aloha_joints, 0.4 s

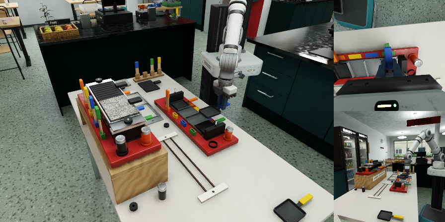R joints 28 39 101 1 40 44, 545 -257 143, 0 1 -100, 95 31 1, 17. Torso joints 611. Base. Camera 1370 -705 719, -81 17 -56, 21 98 0
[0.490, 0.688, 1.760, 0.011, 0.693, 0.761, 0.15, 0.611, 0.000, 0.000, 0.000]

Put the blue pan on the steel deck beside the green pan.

[0.604, 0.724, 1.924, 0.006, 0.495, 0.651, 0.00, 0.611, 0.000, 0.000, 0.000]
